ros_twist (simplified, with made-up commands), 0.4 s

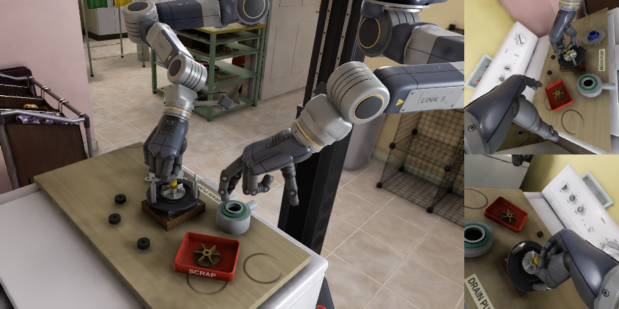R 506 -1 107, 0 0 -100, 88 47 0, 0, tips 17 39 107, 19 52 108, 7 43 74, -10 40 66, -21 39 60. L 493 235 193, 0 -1 -100, -64 77 -1, 96, tips 15 12 123, 24 -105 125, 6 -107 126, -10 -41 66, -21 -40 59. Base. Camera 913 550 567, -64 -59 -49, -71 70 7

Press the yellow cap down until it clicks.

right_twist: {linear: {x: 0.001, y: -0.001, z: -0.007}, angular: {x: 0.00, y: 0.00, z: 0.00}}
right_gripper: {position: 0.000}
right_thumb: {thumb_x: 0.002, thumb_y: 0.003, thumb_z: -0.004}
right_index: {index_x: 0.003, index_y: -0.007, index_z: -0.004}
right_middle: {middle_x: 0.000, middle_y: 0.000, middle_z: -0.009}
right_ring: {ring_x: 0.000, ring_y: 0.000, ring_z: -0.010}
right_little: {little_x: -0.001, little_y: 0.002, little_z: -0.009}
left_twist: {linear: {x: 0.000, y: 0.000, z: 0.000}, angular: {x: 0.00, y: 0.00, z: 0.00}}
left_gripper: {position: 0.096}
left_thumb: {thumb_x: 0.000, thumb_y: 0.000, thumb_z: 0.000}
left_index: {index_x: 0.000, index_y: 0.000, index_z: 0.000}
left_middle: {middle_x: 0.000, middle_y: 0.000, middle_z: 0.000}
left_ring: {ring_x: 0.000, ring_y: 0.000, ring_z: 0.000}
left_little: {little_x: 0.000, little_y: 0.000, little_z: 0.000}
cmd_vel: {linear: {x: 0.000, y: 0.000}, angular: {z: 0.000}}
